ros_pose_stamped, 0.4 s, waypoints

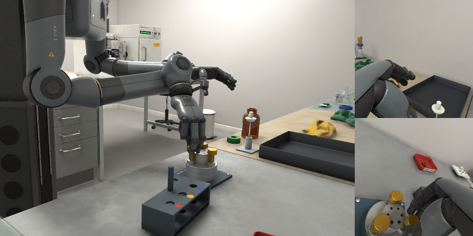R 417 -202 96, 0 0 -100, 27 -96 0, 20, tips 17 28 124, 25 64 125, 6 65 125, -14 43 56. L 542 153 215, 43 -64 -64, -90 -29 -32, 96, tips 17 13 122, 29 -106 123, 6 -107 125, -18 -107 121. Base. Camera 342 -971 337, 4 98 -21, 100 -3 4
right_pose: {position: {x: 0.4165, y: -0.2025, z: 0.0957}, orientation: {x: 0.990, y: 0.138, z: 0.002, w: 0.002}}
right_gripper: {position: 0.0198}
right_thumb: {thumb_x: 0.0175, thumb_y: 0.0283, thumb_z: 0.1236}
right_index: {index_x: 0.0251, index_y: 0.0643, index_z: 0.1247}
right_middle: {middle_x: 0.0056, middle_y: 0.0649, middle_z: 0.1251}
right_ring: {ring_x: -0.0136, ring_y: 0.0433, ring_z: 0.0562}
left_pose: {position: {x: 0.5416, y: 0.1525, z: 0.2154}, orientation: {x: 0.689, y: -0.586, z: 0.411, w: 0.115}}
left_gripper: {position: 0.0960}
left_thumb: {thumb_x: 0.0168, thumb_y: 0.0126, thumb_z: 0.1220}
left_index: {index_x: 0.0291, index_y: -0.1060, index_z: 0.1235}
left_middle: {middle_x: 0.0056, middle_y: -0.1069, middle_z: 0.1246}
left_ring: {ring_x: -0.0180, ring_y: -0.1070, ring_z: 0.1210}
base: {forward: 0.0000, left: 0.0000, turn_left: 0.000}

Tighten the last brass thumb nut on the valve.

right_pose: {position: {x: 0.4145, y: -0.2024, z: 0.0957}, orientation: {x: 0.845, y: 0.535, z: -0.001, w: 0.000}}
right_gripper: {position: 0.0270}
right_thumb: {thumb_x: 0.0175, thumb_y: 0.0253, thumb_z: 0.1235}
right_index: {index_x: 0.0251, index_y: 0.0675, index_z: 0.1247}
right_middle: {middle_x: 0.0056, middle_y: 0.0692, middle_z: 0.1250}
right_ring: {ring_x: -0.0135, ring_y: 0.0433, ring_z: 0.0562}
left_pose: {position: {x: 0.5405, y: 0.1517, z: 0.2160}, orientation: {x: 0.689, y: -0.586, z: 0.411, w: 0.114}}
base: {forward: -0.0001, left: 0.0000, turn_left: -0.001}
